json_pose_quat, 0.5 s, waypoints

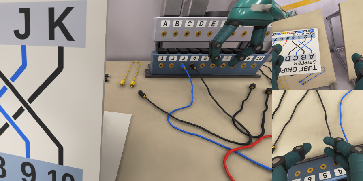R 481 -263 108, 0 5 -100, 23 97 5, 23, tips 0 -21 145, 12 19 146, -12 19 146. L 266 449 370, -1 1 -100, 30 95 1, 126, tips 0 75 145, 12 -74 147, -12 -74 147. Base. Head 0 36. Camera 196 0 203, 81 0 -58, 0 -100 0
{"right": {"position": [0.481, -0.263, 0.108], "rotation": [0.005, -0.114, -0.993, -0.025], "gripper": 0.023, "thumb": [0.000, -0.021, 0.145], "index": [0.012, 0.019, 0.146], "middle": [-0.012, 0.019, 0.146]}, "left": {"position": [0.266, 0.449, 0.370], "rotation": [0.005, -0.152, -0.988, -0.005], "gripper": 0.126, "thumb": [0.000, 0.075, 0.145], "index": [0.012, -0.074, 0.147], "middle": [-0.012, -0.074, 0.147]}, "base": [0.000, 0.000, 0.000], "head": [0.000, 0.620]}

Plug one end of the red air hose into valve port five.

{"right": {"position": [0.385, -0.359, 0.121], "rotation": [0.000, -0.464, -0.886, -0.006], "gripper": 0.026, "thumb": [0.000, -0.022, 0.145], "index": [0.012, 0.021, 0.147], "middle": [-0.012, 0.021, 0.146]}, "left": {"position": [0.267, 0.448, 0.369], "rotation": [0.004, -0.152, -0.988, -0.004]}, "base": [-0.001, 0.000, 0.000], "head": [0.012, 0.618]}
